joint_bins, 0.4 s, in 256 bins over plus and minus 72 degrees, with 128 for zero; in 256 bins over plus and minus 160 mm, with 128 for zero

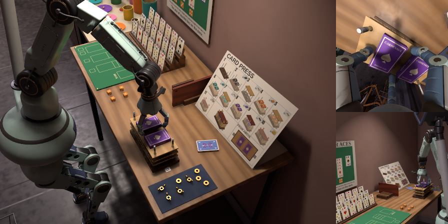R joints 44 18 108 9 48 40, 312 -313 116, -1 1 -100, 0 -100 -1, 94, tips 0 -55 147, 47 28 146, -47 27 146. Torso joints 227. Base. Camera -28 -1146 1079, 32 63 -71, 89 -45 0

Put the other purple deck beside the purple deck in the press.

128 126 126 128 132 128 169 128 128 128 128 128 128 128 128 128 128 128 128 128
